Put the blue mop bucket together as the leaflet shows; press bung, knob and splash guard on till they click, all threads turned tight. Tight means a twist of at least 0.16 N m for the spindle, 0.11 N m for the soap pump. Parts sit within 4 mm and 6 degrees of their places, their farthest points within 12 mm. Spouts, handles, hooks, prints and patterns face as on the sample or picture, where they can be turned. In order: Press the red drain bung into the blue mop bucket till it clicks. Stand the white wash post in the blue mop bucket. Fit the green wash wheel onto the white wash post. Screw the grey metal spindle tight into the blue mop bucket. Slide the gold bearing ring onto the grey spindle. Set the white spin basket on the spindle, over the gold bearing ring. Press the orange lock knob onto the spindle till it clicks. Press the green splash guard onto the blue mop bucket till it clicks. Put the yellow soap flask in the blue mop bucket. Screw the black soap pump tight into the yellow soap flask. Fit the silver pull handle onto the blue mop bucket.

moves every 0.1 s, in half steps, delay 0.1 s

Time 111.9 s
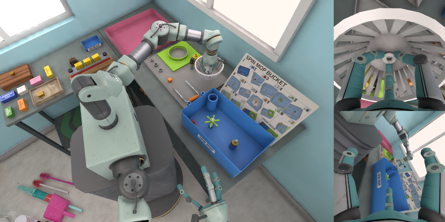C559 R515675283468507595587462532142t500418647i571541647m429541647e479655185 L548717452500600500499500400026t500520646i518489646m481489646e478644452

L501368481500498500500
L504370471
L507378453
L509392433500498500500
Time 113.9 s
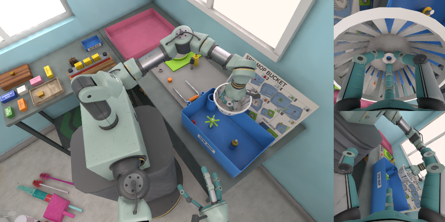C559 R515675283468507595587462532142t500418647i571541647m429541647e479655185 L563699369499600500503500400026t500520646i518489646m481489646e509635410

L518534380
L518538382498498499500t500488495i486511492m517509491
L516542388
L514544402501498498500
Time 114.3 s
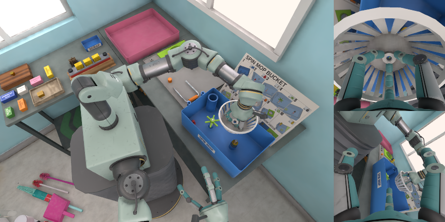C559 R515675283468507595587462532142t500418647i571541647m429541647e479655185 L566704350499600500504500400026t500520646i518490646m482489646e514639397

L508546431501498498500
L501544464
L499530492
L497512500
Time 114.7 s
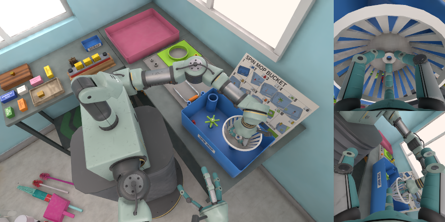C559 R515675283468507595587462532142t500418647i571541647m429541647e479655185 L568714336499600501506501400026t500521646i519490646m482489646e517646383

hold
hold
hold
Li485509492m515510492
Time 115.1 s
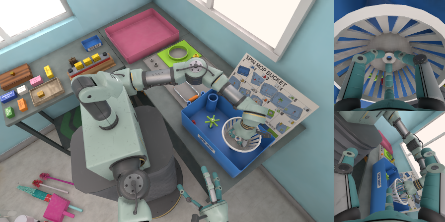C559 R515675283468507595587462532142t500418647i571541647m429541647e479655185 L568715336500600500506500400026t500521646i519490646m482488646e517646383

hold
L496500502498500499500
L496506502497500498500
L494512501
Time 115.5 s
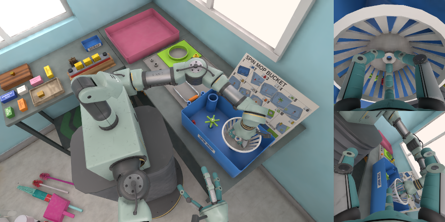C559 R515675283468507595587462532142t500418647i571541647m429541647e479655185 L568715336500600500506500400026t500521646i518490646m482489646e517646384

L494514501
L496514502e502522497
L496512502
L496510502
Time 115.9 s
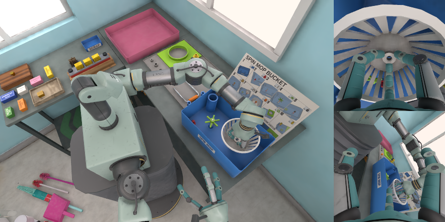C559 R515675283468507595587462532142t500418647i571541647m429541647e479655185 L568718336501600499506499400026t500521646i518490646m482489646e517648385

hold
hold
hold
L497506500
L497516500
